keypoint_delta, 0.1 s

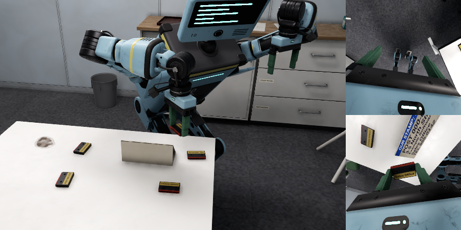R 28 525 916, -1 100 -1, -52 1 85, 61. L 414 409 1173, 0 100 0, -84 0 -54, 110. Camera 652, 1 46 89, 100 -2 0

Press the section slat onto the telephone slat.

R523500521512501533490500472 L500500500
